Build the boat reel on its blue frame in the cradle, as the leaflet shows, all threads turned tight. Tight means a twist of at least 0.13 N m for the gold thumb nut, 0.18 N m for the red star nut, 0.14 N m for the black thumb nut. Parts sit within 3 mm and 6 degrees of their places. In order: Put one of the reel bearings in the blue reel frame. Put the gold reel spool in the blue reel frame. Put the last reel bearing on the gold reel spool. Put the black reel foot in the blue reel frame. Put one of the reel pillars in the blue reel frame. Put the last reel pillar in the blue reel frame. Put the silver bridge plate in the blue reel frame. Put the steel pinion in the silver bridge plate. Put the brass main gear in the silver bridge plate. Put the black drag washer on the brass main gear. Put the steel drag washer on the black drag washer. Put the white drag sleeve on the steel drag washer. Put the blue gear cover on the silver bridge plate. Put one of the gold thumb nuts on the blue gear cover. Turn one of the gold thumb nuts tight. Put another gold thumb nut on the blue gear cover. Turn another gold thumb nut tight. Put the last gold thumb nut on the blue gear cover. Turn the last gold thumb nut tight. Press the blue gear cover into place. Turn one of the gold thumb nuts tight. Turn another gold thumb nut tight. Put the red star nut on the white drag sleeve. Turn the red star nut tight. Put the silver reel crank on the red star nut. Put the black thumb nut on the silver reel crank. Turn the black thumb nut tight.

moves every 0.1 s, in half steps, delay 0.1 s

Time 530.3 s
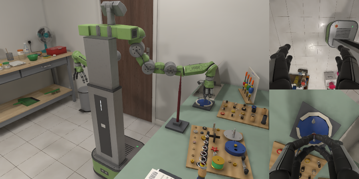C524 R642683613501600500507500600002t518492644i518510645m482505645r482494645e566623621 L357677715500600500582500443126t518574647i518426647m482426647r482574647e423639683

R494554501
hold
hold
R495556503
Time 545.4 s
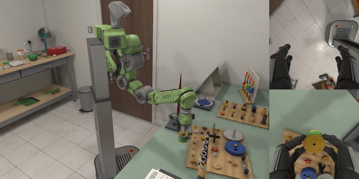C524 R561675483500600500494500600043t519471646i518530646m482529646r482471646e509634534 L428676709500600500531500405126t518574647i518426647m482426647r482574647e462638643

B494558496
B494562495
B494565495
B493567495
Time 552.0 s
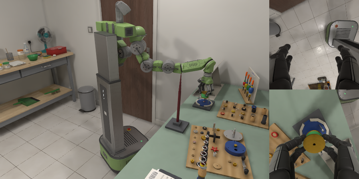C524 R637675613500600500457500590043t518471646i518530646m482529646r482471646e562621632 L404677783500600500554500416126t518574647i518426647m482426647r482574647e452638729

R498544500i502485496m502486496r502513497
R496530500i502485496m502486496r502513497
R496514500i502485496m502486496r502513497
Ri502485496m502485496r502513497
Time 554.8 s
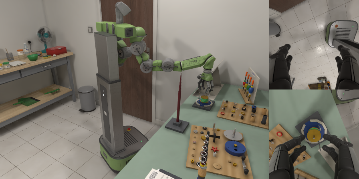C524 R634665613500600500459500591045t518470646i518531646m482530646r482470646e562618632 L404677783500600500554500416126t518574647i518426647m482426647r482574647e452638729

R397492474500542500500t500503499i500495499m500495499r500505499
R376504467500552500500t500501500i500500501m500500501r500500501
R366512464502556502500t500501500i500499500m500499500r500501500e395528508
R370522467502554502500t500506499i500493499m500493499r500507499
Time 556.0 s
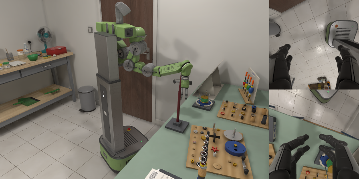C524 R590674600500600500523500597027t518478647i518522647m482521646r482478646e524629636 L404677783500600500554500416126t518574647i518426647m482426647r482574647e452639729

hold
B496500496
B485500483
B470501464
B456502448
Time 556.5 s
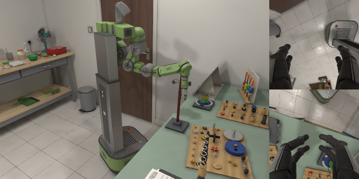C524 R582674592499600499527501596027t518478647i518522647m482521647r482478646e517629630 L405677784499600499549500413126t518574647i518426647m482426647r482574647e449638726

B447503439
B445503436
B448503439
B458502450
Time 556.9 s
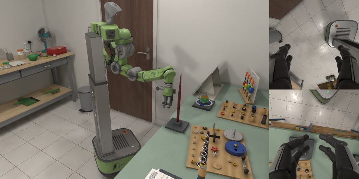C524 R547674563500600500542500591027t518478647i518522647m482521647r482478646e495629615 L403676780500600500535500406126t518574647i518426647m482426647r482574647e441638719

B472502466
B489500485
B499493497
B504480501
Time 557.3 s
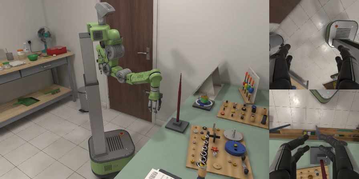C524 R530673552500600500550500587027t518478647i518522647m482521647r482478646e478629605 L404677780500600500527500404126t518574647i518426647m482426647r482574647e435639714

B504466499
B504455498
B503448498
B503445498
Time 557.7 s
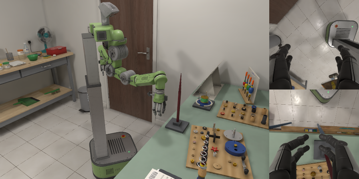C524 R536674535500600500550500587027t518478647i518522647m482521647r482478646e484629588 L411676764500600500527500404126t518574647i518426647m482426647r482574647e441638698

B504447498
B504455498
B503465499
B502479500
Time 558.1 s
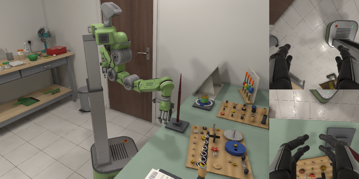C524 R543675515500600500550500586027t518478647i518522647m482521647r482478646e490629570 L419676745500600500526501404126t518574647i518426647m482426647r482574647e448639680

hold
hold
hold
hold
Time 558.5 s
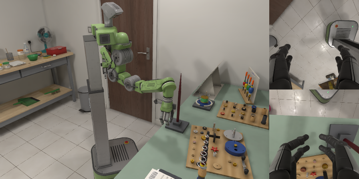C524 R543674515500600500550500586027t518478647i518522647m482521647r482478646e490628569 L419677744500600500526500404126t518574647i518426647m482426647r482574647e449639678

hold
hold
hold
hold
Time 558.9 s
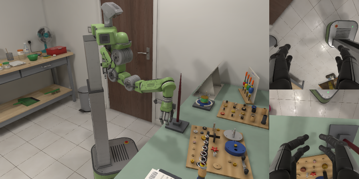C524 R543674514500600500550500586027t518478647i518522647m482521647r482478646e491629568 L419676744500600500527500404126t518574647i518426647m482426647r482574647e449639678

hold
R513494495
R534492479500502500500e532506471 Le500498500
R566504457500506500500
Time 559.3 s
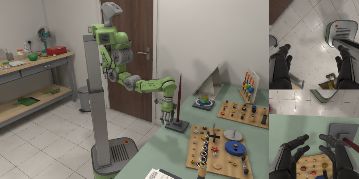C524 R545673514500600500550500586027t518478647i518522647m482521647r482478646e491628568 L419677744500600500527500404126t518574647i518426647m482426647r482574647e449639678

R592518440500510500500
R612524429500510498500
R620526427500510498500
R613526431498510499500
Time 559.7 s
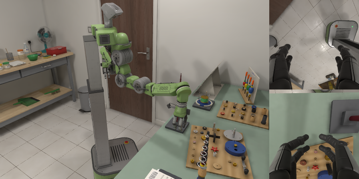C524 R565677501499600501556500583027t518478647i518522647m482521647r482478646e507627555 L419676744500600500527500404126t518574647i518426647m482426647r482574647e449638678

R602526438497508497500
R579534452497506495500
R552540467
R525532484497502497500
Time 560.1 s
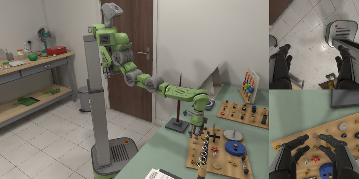C524 R584684490499600501560500580027t518478647i518522647m482521647r482478646e525619540 L419676744500600500527500404126t518574647i518426647m482426647r482574647e449638678

hold
R500502500
R498498500498500499500
hold
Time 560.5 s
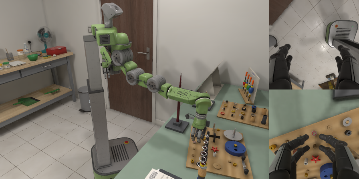C524 R586687488500600500561500580027t518478647i518522647m482521647r482478646e528618538 L419677744500600500527500404126t518574647i518426647m482426647r482574647e449638678

R499500502
R499508502
R499516502
R498526500
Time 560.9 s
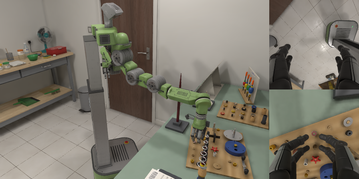C524 R586689488500600500561500580027t518478647i518522647m482521647r482478646e528619539 L419676744500600500527500404126t518574647i518426647m482426647r482574647e449638678

R499532502
R499528502
R498516500t500501500i500498500m500499500r500501500
R498506500t500505500i500495500m500495500r500505500
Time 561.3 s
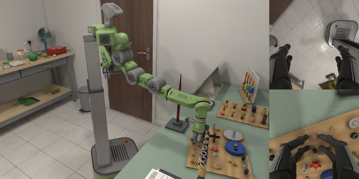C524 R587695488500600500561500580027t518478647i518522647m482521647r482478646e529620538 L419676744500600500527500404126t518574647i518426647m482426647r482574647e449638678

Ri500495500
Rt500505500i500494500m500495500r500505500
Rt500505500i500494500m500495500r500505500
Rt500505500i500494500m500495500r500505500
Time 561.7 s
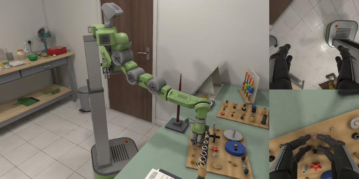C524 R587695488500600500561500580016t518484647i518516647m482516647r482483647e529621538 L419676744500600500527500404126t518574647i518426647m482426647r482574647e449638678

Rt501500500i500499500m500495500r500505500
Rt500499500m500495500r500505500
Rm500495500r500505500
Rm500495500r500505500
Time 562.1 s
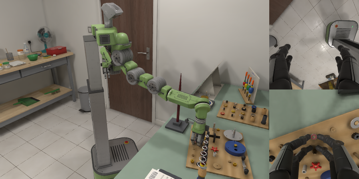C524 R587695488500600500561500580015t518484647i518515647m482510647r482489647e529621538 L419676744500600500527500404126t518574647i518426647m482426647r482574647e449638678

Rm500495500r500505500
Rm500495500r500505500
Rt500505499i500493498m500496498r500504498
Rt500508497i500488495m500492495r500508495
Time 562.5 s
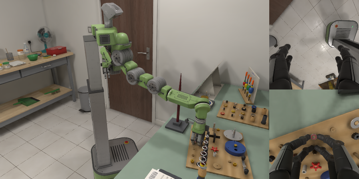C524 R587695488500600500561500580015t518484647i518515647m482507647r482493647e529621538 L419676744500600500527500404126t518574647i518426647m482426647r482574647e449638678

Rt500508497m500491495r500509495
Rt500508497i500488496m500491496r500509496
hold
hold
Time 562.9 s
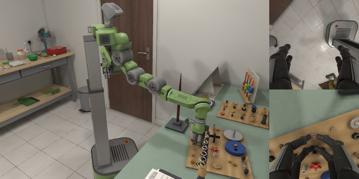C524 R587695488500600500561500580012t518485647i518513647m482506646r482494646e529621538 L419676744500600500527500404126t518574647i518426647m482426647r482574647e449638678

R497480503
R495462503
R484448510500492500500
R466444521500480500500
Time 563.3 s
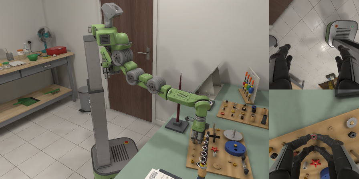C524 R585689489500600500559500581012t518485647i518513647m482506646r482494646e527620540 L419676744500600500527500404126t518574647i518426647m482426647r482574647e449638678

R436448541500462500500e445538542
R409456557500446500500e426554557
R390462570500434502500
R382464574500430502500
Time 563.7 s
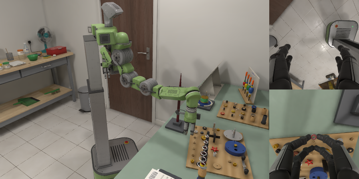C524 R569680499501600499528501596012t518485647i518513647m482506646r482494646e512630551 L419676744500600500526500404126t518574647i518426647m482426647r482574647e449638678

R384466574501430504500
R394470569503434503500
R418482553503448503500
R445498534503466503500
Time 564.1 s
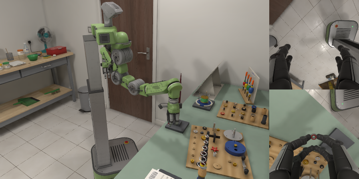C524 R549674512501600499487502599012t518485647i518513647m482506646r482494646e498634562 L419677744500600500526500404126t518574647i518426647m482426647r482574647e449638678

R473504517503482503500
hold
hold
hold
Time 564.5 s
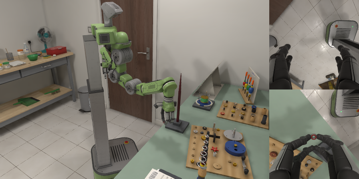C524 R545674515500600500476500597012t518485647i518513647m482506646r482494646e493635567 L419677744500600500527500404126t518574647i518426647m482426647r482574647e449638678

R498500500
hold
B500503500
B500512500
R499498502 B500526500
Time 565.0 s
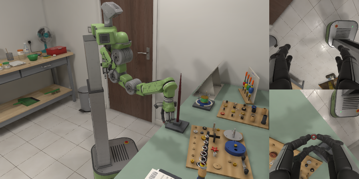C524 R544675515500600500476500597012t518485647i518513647m482506646r482494646e493635567 L419676744500600500527500404126t518574647i518426647m482426647r482574647e449638678

B500540500
B500551500
B500558500
B500560499
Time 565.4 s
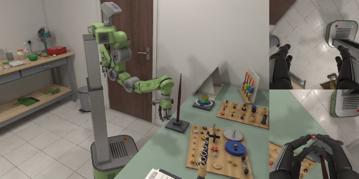C524 R540674532500600500476500597012t518485647i518513647m482506646r482494646e487635588 L414677761500600500526500404126t518574647i518426647m482426647r482574647e443638699

B499556499
B499548499
B500537500
B500524500
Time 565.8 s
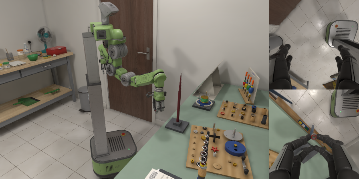C524 R533674554500600499476501597012t518485647i518513647m482506646r482494646e481635607 L408677784500600499526499404126t518574647i518426647m482426647r482574647e438638718

B501510501
B507501503
B518499506
B530501510
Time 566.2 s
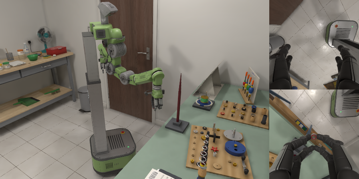C524 R533674559500600500476500597012t518485647i518513647m482506646r482494646e482635610 L407677787500600500527500404126t518574647i518426647m482426647r482574647e438638721

B541503514
B549504518
B556505520
B559505521
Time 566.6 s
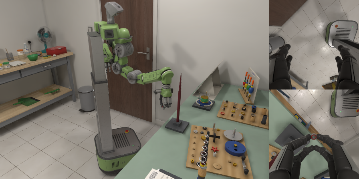C524 R556674569500600500471500596012t518485647i518513647m482506646r482494646e505635620 L420677792500600500531500405126t518574647i518426647m482426647r482574647e455638728

B559505521
B557504521
B553504519
B546503516
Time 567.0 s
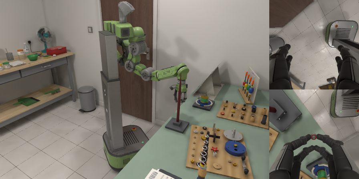C524 R585675585500600500466500594012t518485647i518513647m482506646r482494646e530635633 L436676800500600500537500407126t518574647i518426647m482426647r482574647e474638738

B537503513
B527502510
B515501506
hold
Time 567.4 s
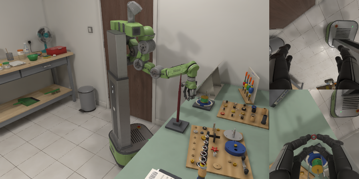C524 R602675596500600500462500593012t518485647i518513647m482506646r482494646e543635640 L445677805500600500540500408126t518574647i518426647m482426647r482574647e484638744

hold
hold
hold
hold
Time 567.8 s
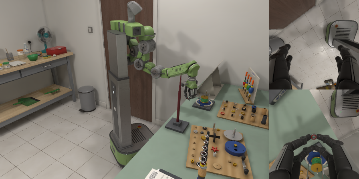C524 R601674596500600500462500593012t518485647i518513647m482506646r482494646e543635640 L444676804500600500540500408126t518574647i518426647m482426647r482574647e484638744

hold
hold
hold
hold
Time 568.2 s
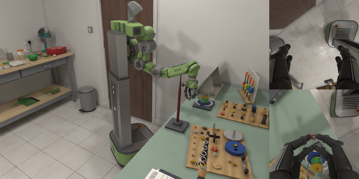C524 R602675596500600500462500593012t518485647i518513647m482506646r482494646e543635640 L445677805500600500540500408126t518574647i518426647m482426647r482574647e484638744

R513476505500504500500
R531456513500510500500
R563452526500520500500i500488495
R590462535500530500500
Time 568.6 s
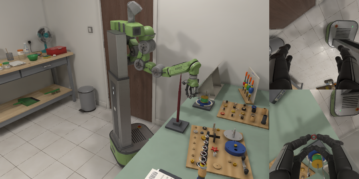C524 R605670597500600500465500594012t518485647i518513647m482506646r482494646e545631639 L444676805500600500540500408126t518574647i518426647m482426647r482574647e484638744

R609468542500536500500
R615476543500538498500
R611490545500538498500
R600506540500534498500
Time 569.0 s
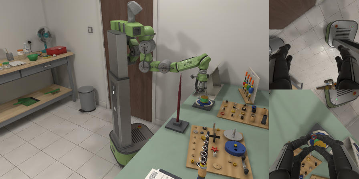C524 R626664605499600500488500599012t518485647i518513647m482506646r482494646e559622638 L444677805500600500540500408126t518574647i518426647m482426647r482574647e484638744

R575526531500526498500
R548540519500516496500
R519542508500508496500
R502534502
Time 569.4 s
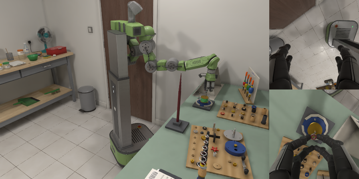C524 R642668612499600500508500600012t518485647i518513647m482506646r482494646e572619638 L445677805500600500540500408126t518574647i518426647m482426647r482574647e484638744

R496520500
hold
hold
hold
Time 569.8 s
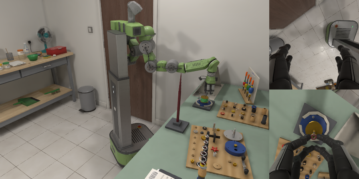C524 R643673613500600500509500600012t518485647i518513647m482506646r482494646e571623638 L444677805500600500540500408126t518574647i518426647m482426647r482574647e484638744

R492502501
R484504502e490512503
R486510501e492514503
R492512503e498510500
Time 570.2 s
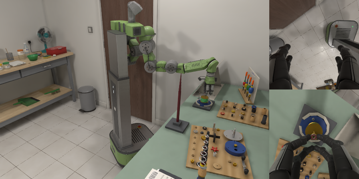C524 R641674613500600500509500600012t518485647i518513647m482506646r482494646e570625639 L444677805500600500540500408126t518574647i518426647m482426647r482574647e484638744

Re502504500
R498502500
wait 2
R498502500
R498504500t500506498i500491496m500493497r500507497
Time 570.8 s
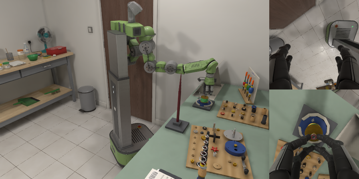C524 R641675613500600500509500600012t518485647i518513647m482506646r482494646e569625639 L444677805500600500540500408126t518574647i518426647m482426647r482574647e484638744

R498504500t500502499i500497499m500498499r500502499
Rt500499500i500501500m500501500r500499500
Ri500501500m500501500r500499500
Rt500498500i500502500m500502500r500498500
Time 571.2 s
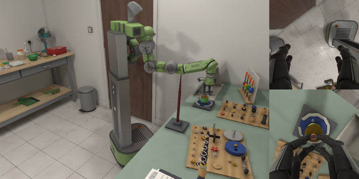C524 R641676613500600500509500600014t518484647i518514647m482507646r482493646e570626639 L444677805500600500540500408126t518574647i518426647m482426647r482574647e484638744

R498500500500500500500t500497500i500502500m500502500r500498500
Rt500494500i500506500m500507500r500493500
Rt500496500i500504500m500511500r500490500
Rt500499500r500490500
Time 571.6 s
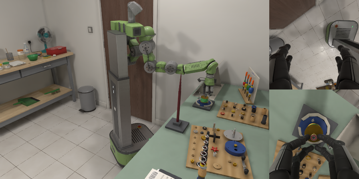C524 R641677613500600500509500600020t518481647i518517647m482509646r482490646e570626639 L445676805500600500540500408126t518574647i518426647m482426647r482574647e484638744

hold
R498496500
R498490500t500501500
R496484500
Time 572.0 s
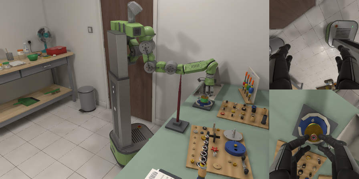C524 R641676613500600500509500600024t518480647i518520647m482519646r482481646e570626639 L445677805500600500540500408126t518574647i518426647m482426647r482574647e484638744

R496484500
R496488500
hold
R498496500
